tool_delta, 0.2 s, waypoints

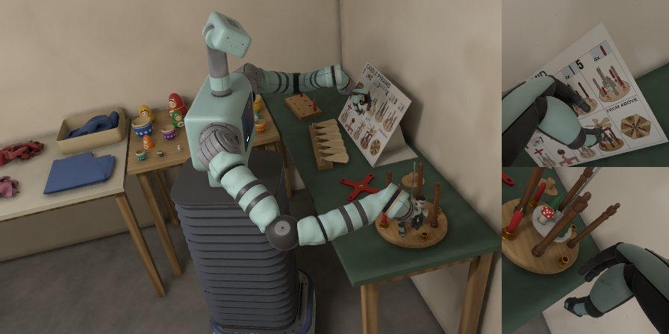R 312 955 952, 0 100 0, 82 0 57, 35, tips 12 15 104, 18 63 106, 4 63 105. L 299 867 1525, 9 99 -9, -88 4 -47, 18, tips 13 -18 104, 13 -60 106, 5 -36 62. Base. Camera 1897, -9 57 82, 99 16 0

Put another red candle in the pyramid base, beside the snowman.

R500500500500500500499t500500500i500500500m500500500 L448482500502501490499t500500500i501500500m500500500 B500500500
